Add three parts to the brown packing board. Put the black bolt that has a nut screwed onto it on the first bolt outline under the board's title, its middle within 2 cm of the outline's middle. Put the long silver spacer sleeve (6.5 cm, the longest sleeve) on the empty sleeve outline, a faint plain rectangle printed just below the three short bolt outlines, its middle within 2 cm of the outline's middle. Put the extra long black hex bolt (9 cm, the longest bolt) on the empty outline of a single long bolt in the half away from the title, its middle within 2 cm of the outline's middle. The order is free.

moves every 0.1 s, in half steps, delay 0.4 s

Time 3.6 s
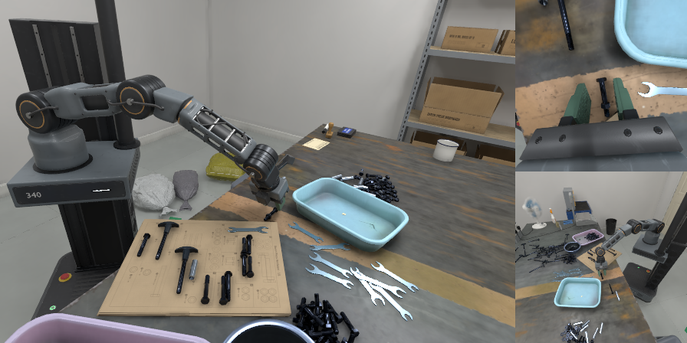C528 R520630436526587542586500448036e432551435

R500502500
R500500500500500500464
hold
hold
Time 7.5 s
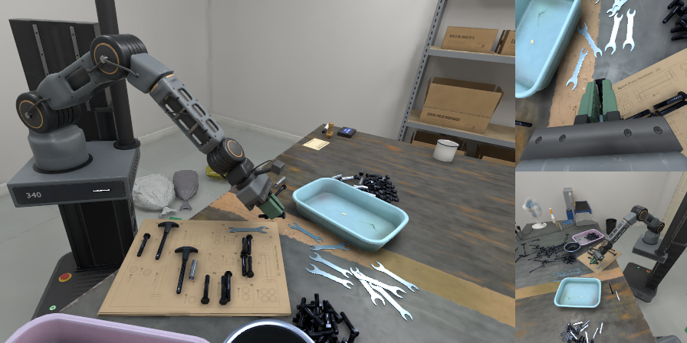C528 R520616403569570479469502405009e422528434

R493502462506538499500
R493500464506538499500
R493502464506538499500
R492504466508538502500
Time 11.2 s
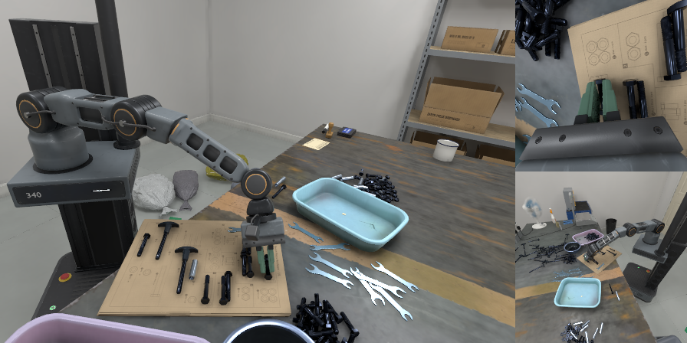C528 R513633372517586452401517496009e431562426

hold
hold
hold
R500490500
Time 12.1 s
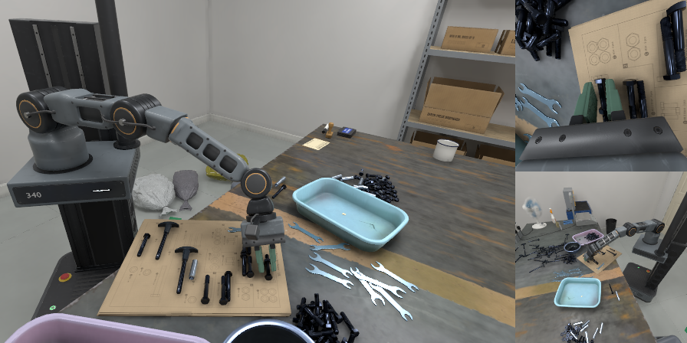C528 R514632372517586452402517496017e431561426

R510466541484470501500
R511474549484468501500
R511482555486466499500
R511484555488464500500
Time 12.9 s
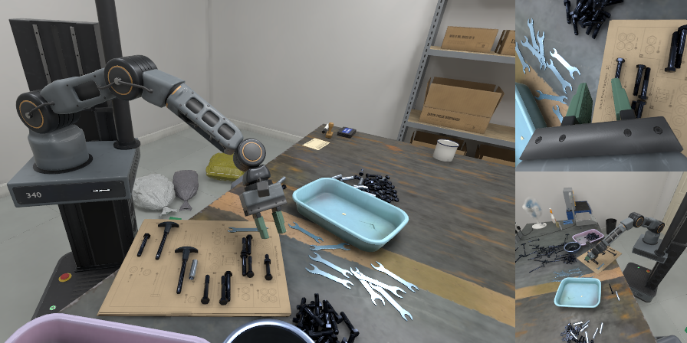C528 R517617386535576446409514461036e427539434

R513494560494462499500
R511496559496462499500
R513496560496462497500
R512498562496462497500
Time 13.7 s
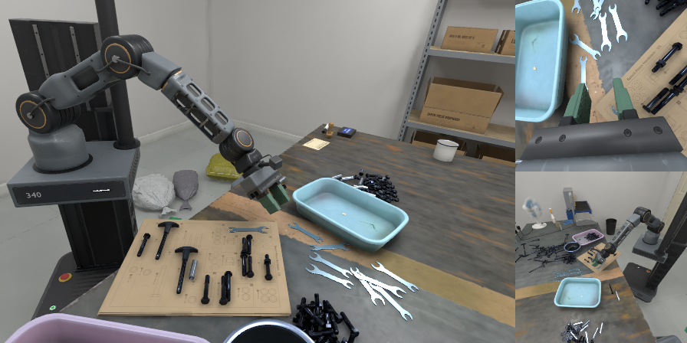C528 R522614411563570466444510418036e424528441

R510498561500462500500
R508500561500462500500
R508500563500462502500
R508500563499462504500
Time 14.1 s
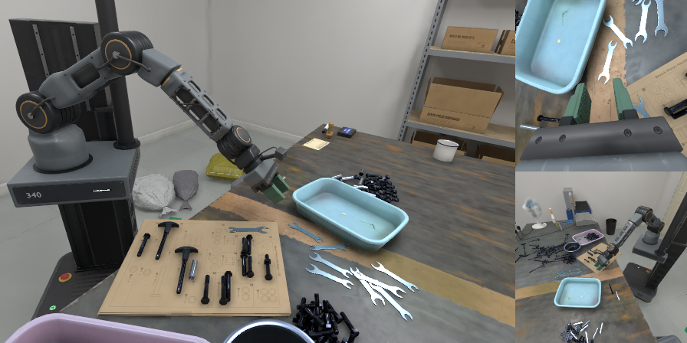C528 R524614425570570484469510405036e423527444

R508500563499460504500
R508502563497462504500
R508502561497462504500
R506502562497462504500
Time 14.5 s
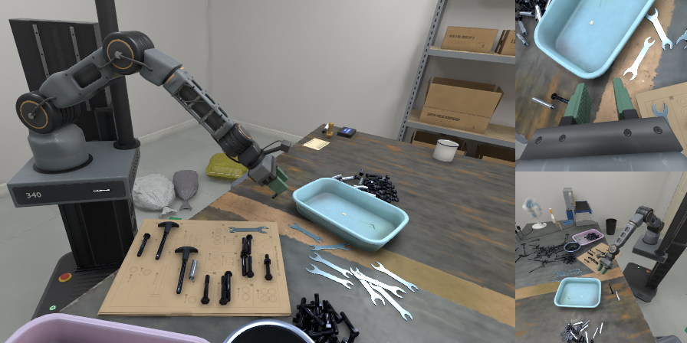C528 R526614438571570504496509400036e423527445

R506502560495462503500
R506504562493462505500
R506504560491464506500
R505506558491464506500
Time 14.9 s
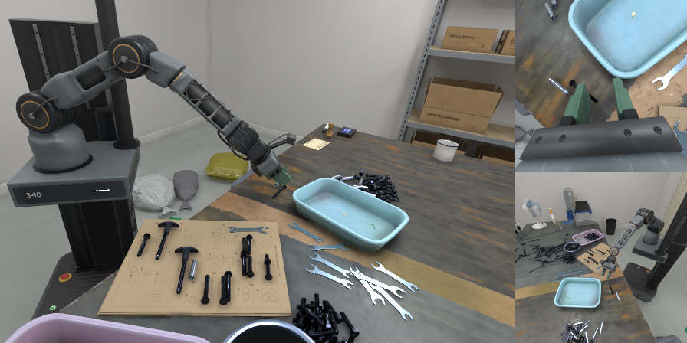C528 R528614451565572523525508403036e425529447

R505508558491464504500
R504510560489464504500
R505512558485466505500
R505512556485466505500
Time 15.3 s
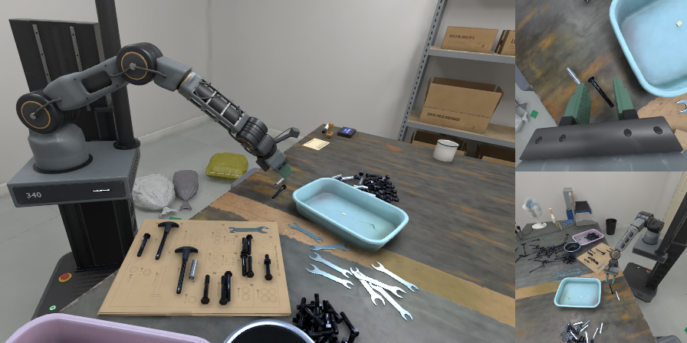C528 R529615464554576535550504413036e428533450

R504514550485470503500
R504514544485476503500
R503512535487480502500
R503510527489484502500
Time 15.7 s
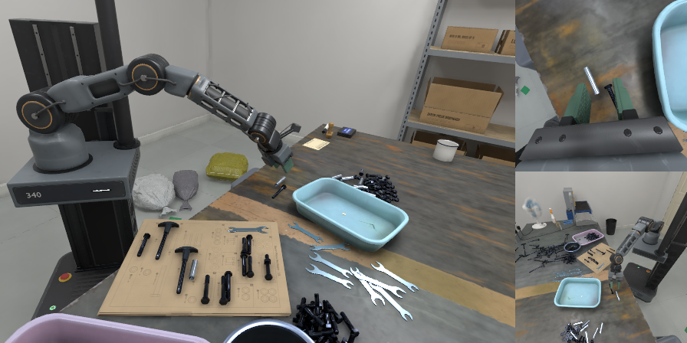C528 R530618477541582540571499429036e431541455

R502508519492490500500
R502506513496494499500
hold
R500500500
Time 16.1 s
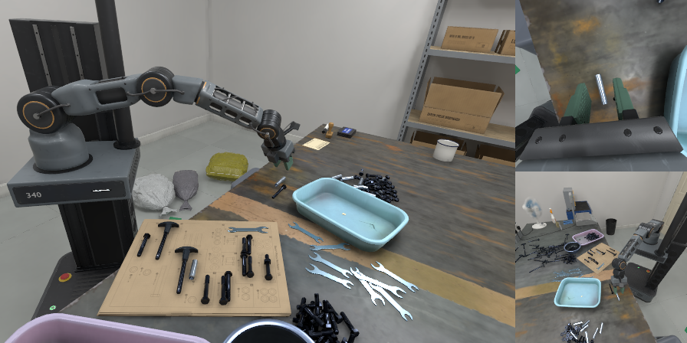C528 R531620485532586539582495443036e434550460

R500498500500500500500
hold
hold
R498514498500500500487
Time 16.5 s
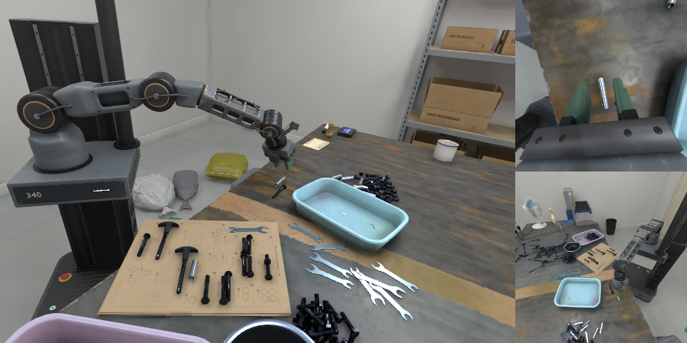C528 R531622488530588538584493447036e435554462

R498530498
R498542498500502500500
R496542497
R496538497
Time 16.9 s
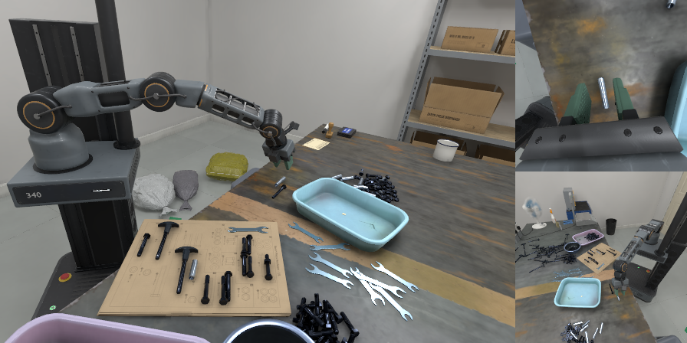C528 R531622488530588537585493447036e435554462

R499534496
R498526498
R500516498
R500508500498500500500
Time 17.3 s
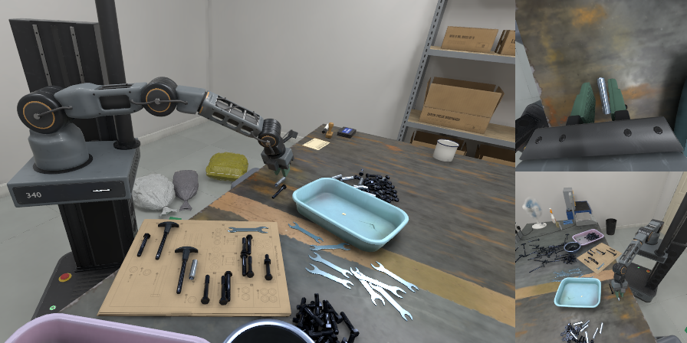C528 R530630487531588537584493446023e435557462

hold
hold
R498500500500500500477
hold
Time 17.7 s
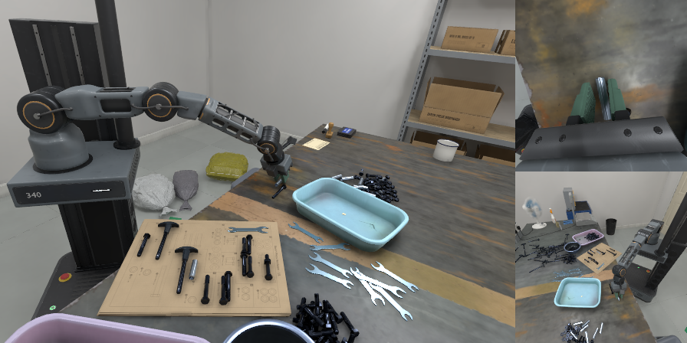C528 R530635487531588537584493446023e436561461

hold
hold
hold
hold
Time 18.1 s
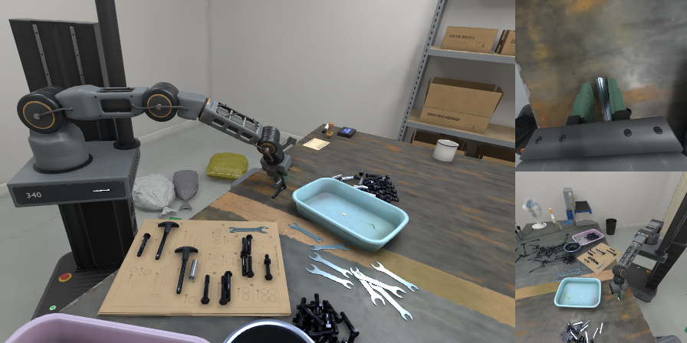C528 R530635487531588536584493446023e436561462

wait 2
R500488500
R500476500500502500500
R497462495502504498500
R491454492506508499500
R487452483510516500500
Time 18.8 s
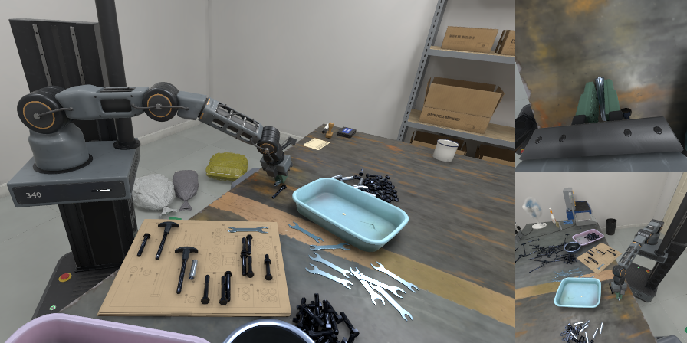C528 R530635487531588536584493446013e436561462

R480456476514524503500
R471466464515528505500
R466474457515532505500
R462482454513534505500
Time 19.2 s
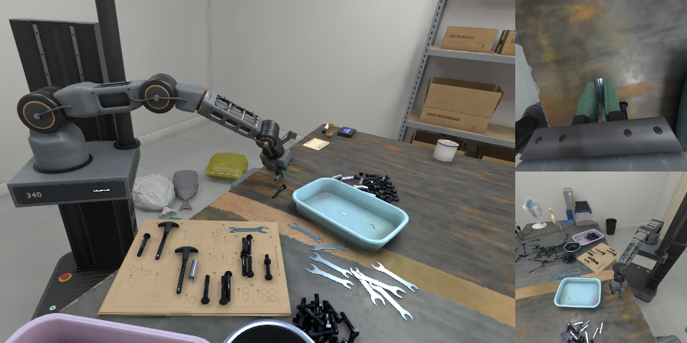C528 R529628486533587537582493444013e434553461

R462488454513534505500
R463490452511536504500
R463492450511536504500
R463494450509536504500
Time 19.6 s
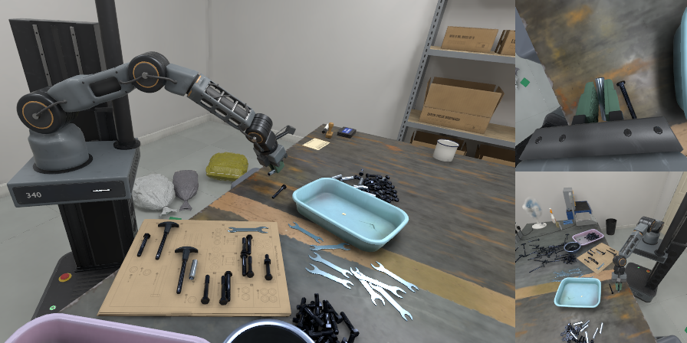C528 R524621479538584539569502428013e430538457

R463496450507536504500
R463496452505536503500
R463496452505536503500
R461498451505536503500
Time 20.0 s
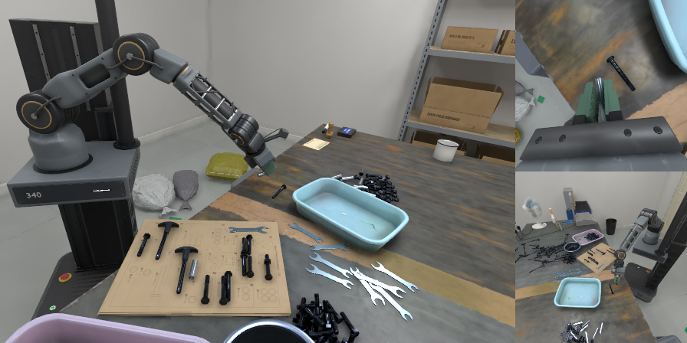C528 R516618469546582535547511413013e424527453

R461498449505538503500
R461498449504538503500
R461500449502538502500
R461500449502538502500
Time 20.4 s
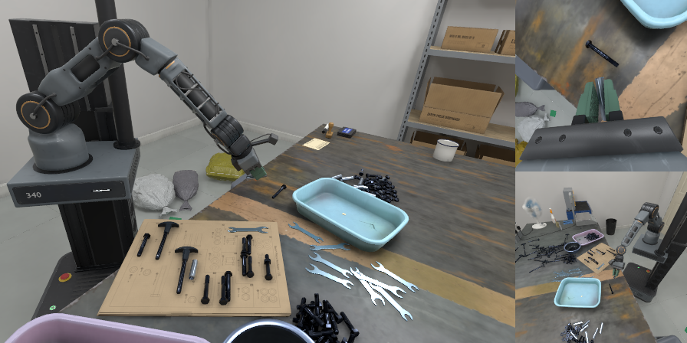C528 R508617458552581526522516404013e419520450

R461500449502536502500
R459500449499536504500
R460500447499538504500
R459500449499538504500
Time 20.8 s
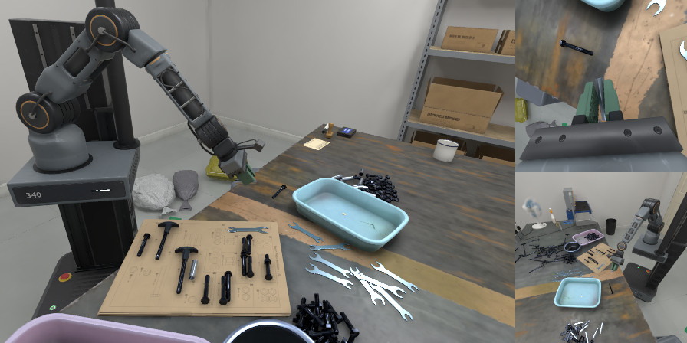C528 R500617448556582513494519402013e414514448

R459502449499538504500
R459502449497538504500
R459504449497538505500
R459504451497538505500
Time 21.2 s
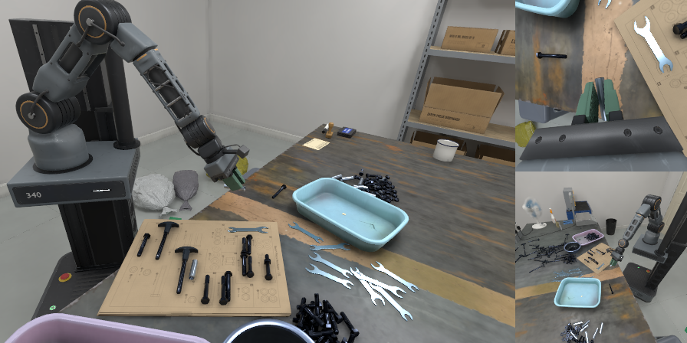C528 R492616437556583497467519407013e409510447

R459504451499538504500
R459504451499538504500
R461504451497536505500
R458506453496536507500
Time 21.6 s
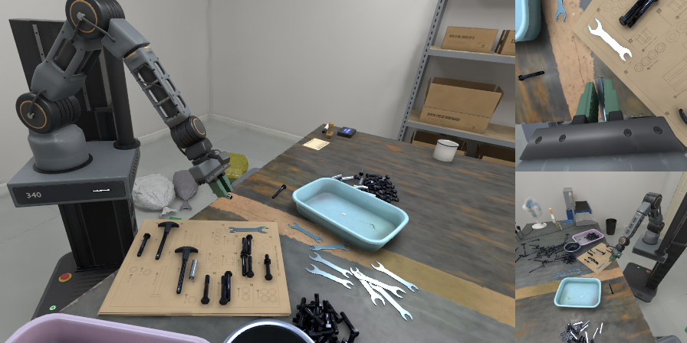C528 R483617426550584481442516420013e406508445

R458506453499538506500
R460508455499538506500
R460510455499536506500
R460512455498536508500
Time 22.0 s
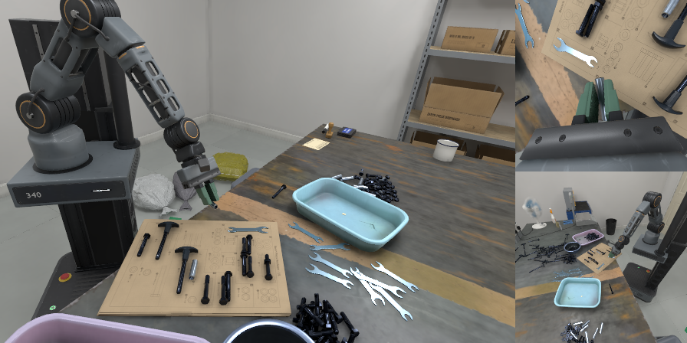C528 R474618416540586467422513439013e404507444

R461512458498536508500
R465512462500534508500
R470512468501530506500
R476512475501524506500
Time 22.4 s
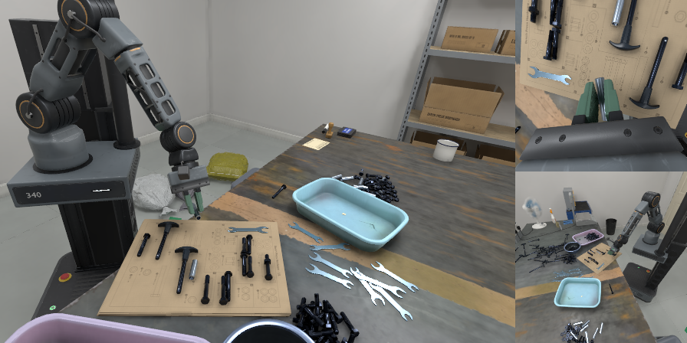C528 R466619406525587457408508462013e404507441

R481510482499518504500
R488506487500512502500
R492504490500508502500
hold
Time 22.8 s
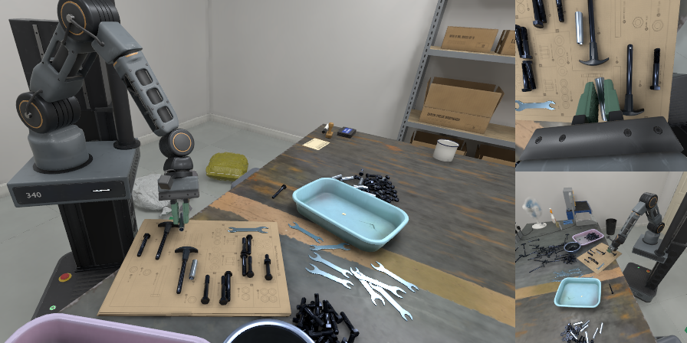C528 R458622398509588453401503486013e406509438

hold
hold
R498510500
R498520500
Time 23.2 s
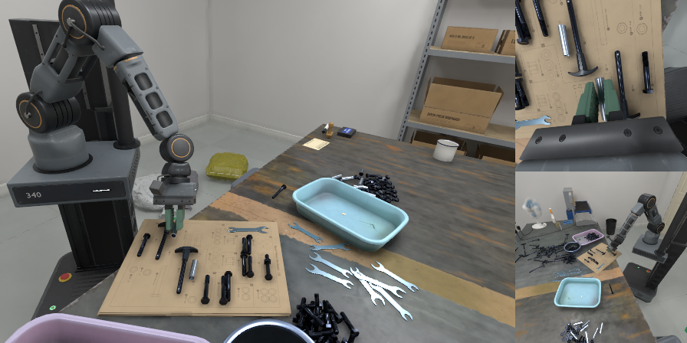C528 R455624395502588452400500496013e407511436

R496526501
R496526501
R496526501
R498524500
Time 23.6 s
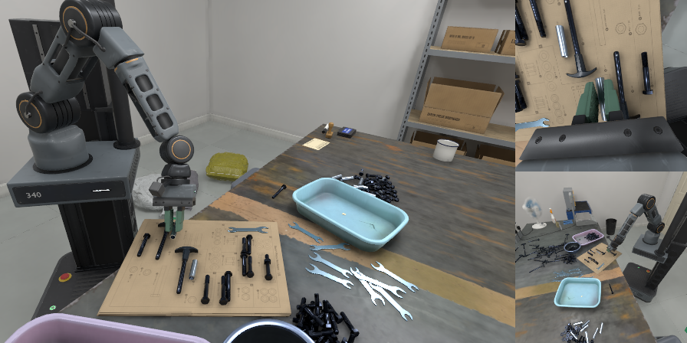C528 R455625395502588452400500496013e408511436

R498518500
R500512500
hold
hold
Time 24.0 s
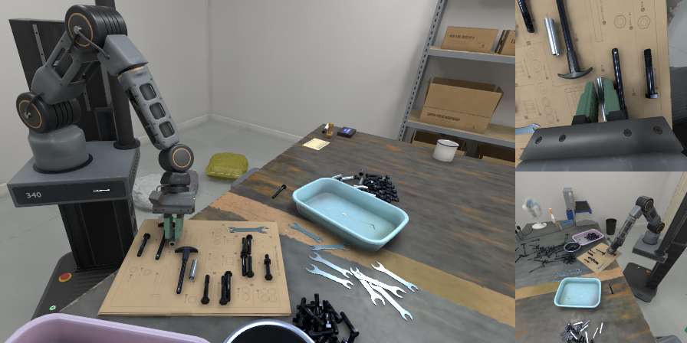C528 R454631395502588452400500496013e410514435

R500502500502500500510
R500502500502500500508
hold
hold
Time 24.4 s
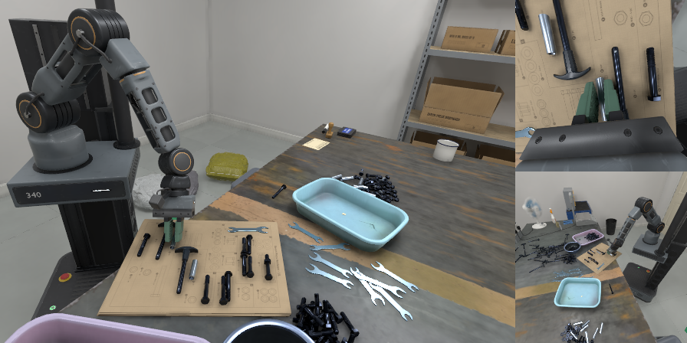C528 R454633395502588452400500496013e412516434

hold
hold
hold
hold
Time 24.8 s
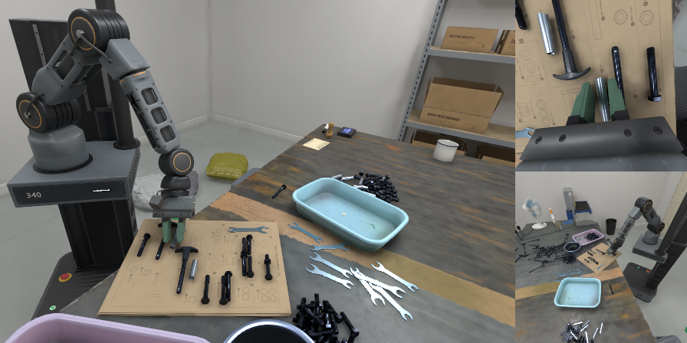C528 R454633395502588453400500496023e412516434

R500490500498500498500
R502478500499498496500
R504464503497494493500
R507456505498490491500
R514456513500482490500
R523460519502476490515
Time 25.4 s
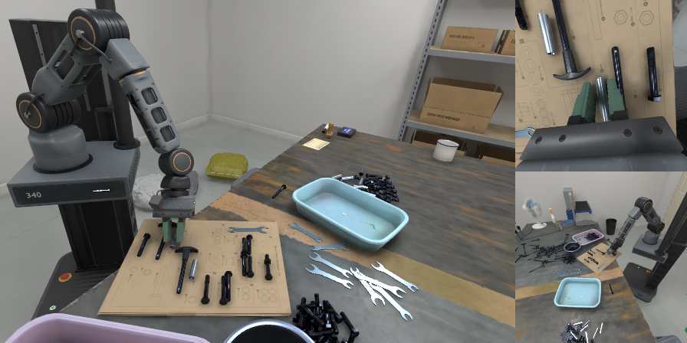C528 R454632395502588452400500496021e412515434

R529468526502470490500
R537474532502464490500
R538482534502462490500
R542486537502464492500
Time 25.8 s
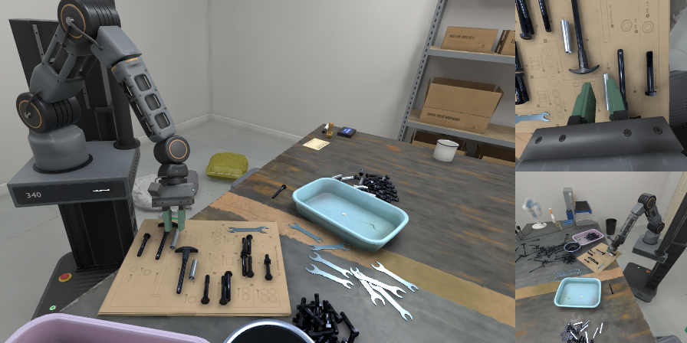C528 R456624396511587452401506488021e406509437

R541490539503464495500
R543492539503462495500
R543492539504462493500
R541494541503462495500
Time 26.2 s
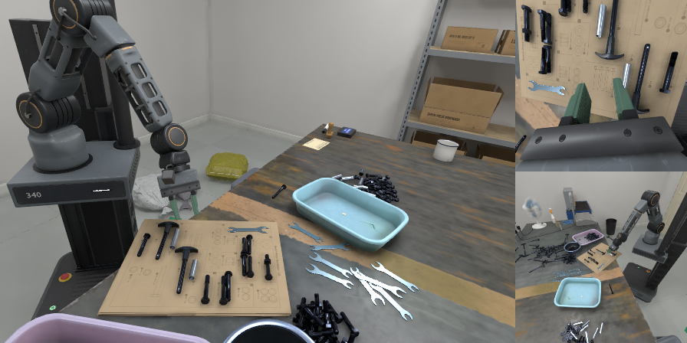C528 R463618402529586459408514465036e402506439

R540496543503462495500
R539496540503464496500
R529498530503472496500
R519498518502482498500
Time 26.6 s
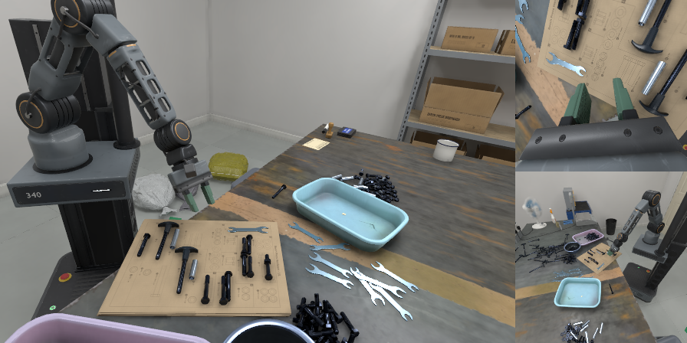C528 R472616411543585470421519441036e402505441

R516496513503486496500
R515496515501486496500
R515498515500488498500
R519500518501484496500
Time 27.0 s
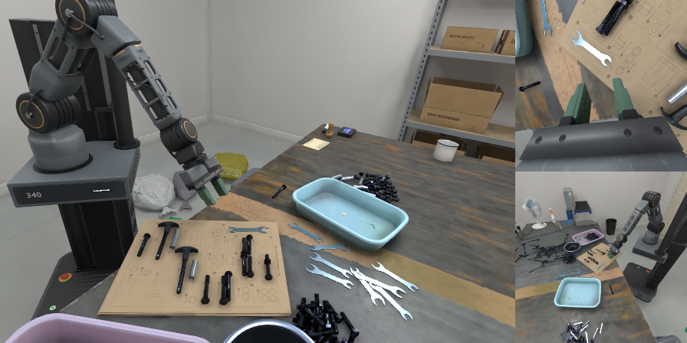C528 R480616419551585484439522424036e404507441

R529498528501474496500
R535498538501466496500
R539496542501462496500
R540498543501462496500
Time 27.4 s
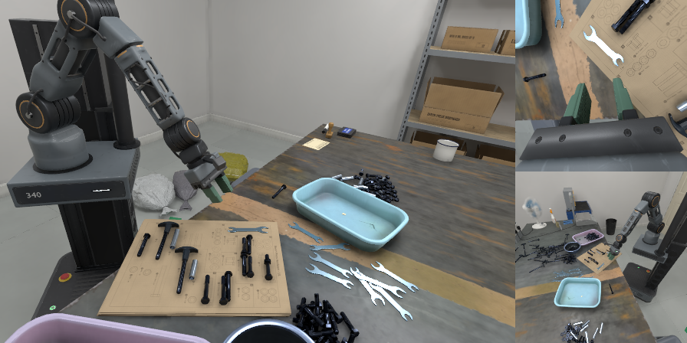C528 R483615422553584490447524419036e405507442

R541498541501462496500
R539498540501462496500
R537498540499462496500
R539498542498462498500
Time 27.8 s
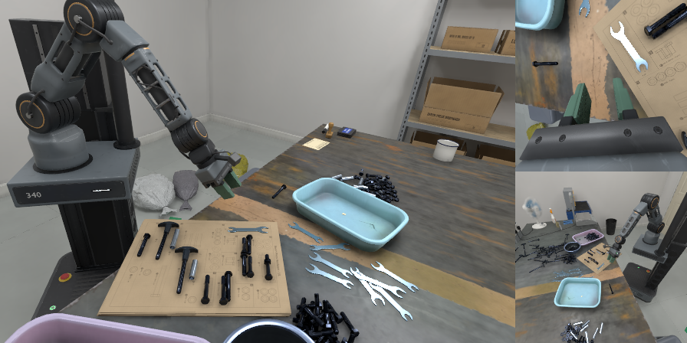C528 R490615429556583503468526409036e408510442

R539500542496462497500
R537500540497462495500
R535500540497462495500
R537500540496464497500
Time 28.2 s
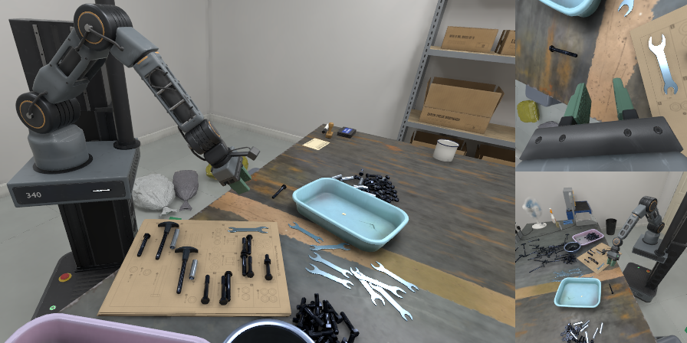C528 R498615438556581519495526404036e412514442

R537502540495464497500
R537504540493462496500
R535504538493462495500
R535506538493464495500
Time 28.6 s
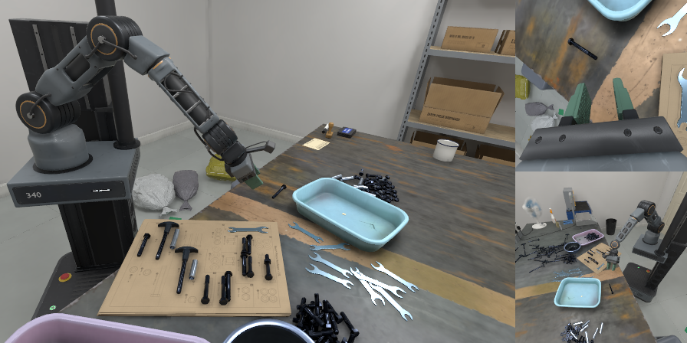C528 R506615447550580533523524406036e418520443

R535506538491464494500
R535508538489464496500
R536510536489466496500
R534514535489468494500
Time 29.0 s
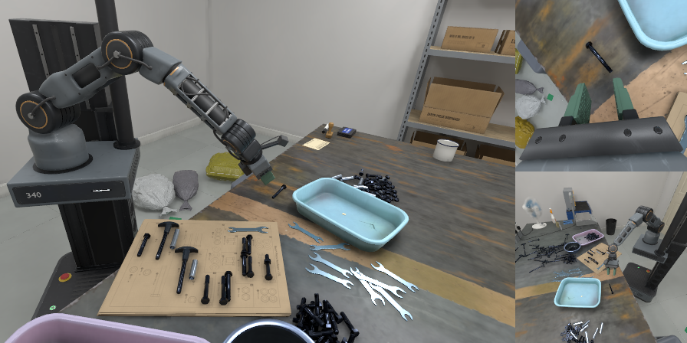C528 R514616455542581542549519415036e424527445

R531514531489470494500
R526512525489474494500
R520510520491480494500
R515508515493486495500
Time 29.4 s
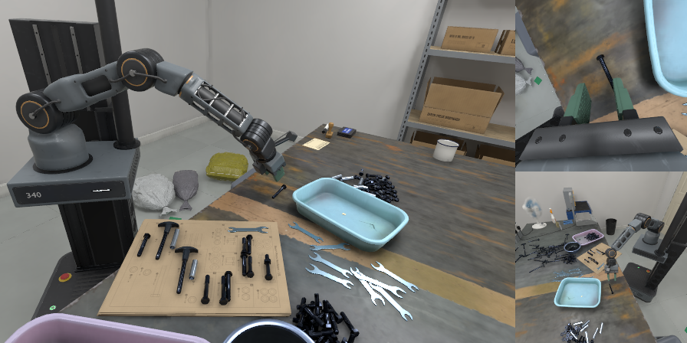C528 R522618463533583546570511429036e430538448

R510508510495490497500
R507504507
R502502502
hold
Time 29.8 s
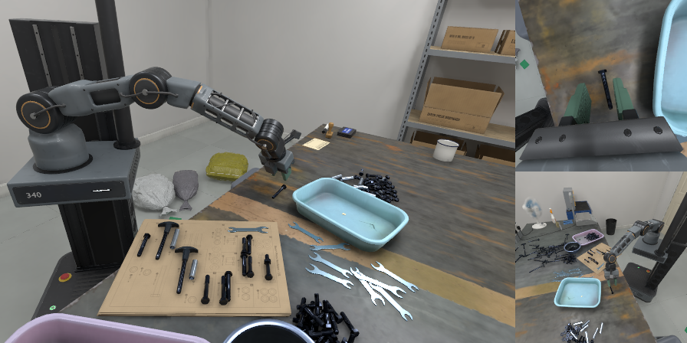C528 R528621468527585545583503444036e434550450

hold
hold
R500514498
R500530498500498498500
